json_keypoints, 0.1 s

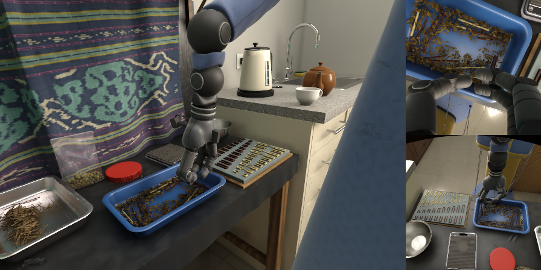R 547 72 65, 15 9 -98, 53 -85 0, 4, tips 0 -14 159, 15 12 161, -15 13 160. Base. Camera 49 311 385, 83 -45 -34, -48 -87 -4
{"arm": {"points": [529.4, 61.1, 183.6, 541.2, 81.7, 65.3, 553.7, 61.6, 65.4], "thumb": [0.0, -13.8, 158.7], "index": [15.2, 12.1, 160.5], "middle": [-15.2, 12.8, 160.1]}, "base": [0.0, 0.0, 0.000]}

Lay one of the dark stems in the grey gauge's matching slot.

{"arm": {"points": [522.3, 118.5, 176.6, 532.5, 141.2, 58.6, 546.7, 122.0, 58.6], "thumb": [0.0, -13.1, 158.7], "index": [15.2, 11.6, 160.5]}, "base": [0.0, 0.1, 0.001]}
